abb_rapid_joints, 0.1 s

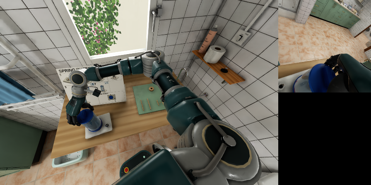R joints 83 21 -93 93 113 -61 -56, 439 107 177, 0 -1 -100, -48 88 -1, 79, tips 15 1 125, 21 95 125, 4 95 125, -13 89 122, -27 90 109. Torso joints 804. Base. Head -31 53. Camera 118 -40 657, 51 -31 -80, -51 -86 0
MoveAbsJ [83.3,21.5,-93.2,92.9,113.2,-61.5,-55.9], vmax, fine, tool0;
g_MoveTo 79.2;
Set_thumb [14.9,1.1,124.6];
Set_index [21.5,95.5,125.1];
Set_middle [3.5,95.1,125.1];
Set_ring [-12.9,89.2,122.0];
Set_little [-27.4,90.4,108.8];
Set_torso [804.3];
Set_base [0.0,0.0,0.0];
Set_head [-31.0,53.0];

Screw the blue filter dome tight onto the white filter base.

MoveAbsJ [88.8,25.9,-101.4,102.9,102.5,-44.4,-27.7], vmax, fine, tool0;
g_MoveTo 64.2;
Set_thumb [17.0,11.1,125.5];
Set_index [21.1,86.8,126.1];
Set_middle [3.6,91.9,125.1];
Set_ring [-12.8,89.0,122.0];
Set_little [-27.3,90.4,108.9];
Set_torso [807.6];
Set_base [-0.2,-0.1,0.0];
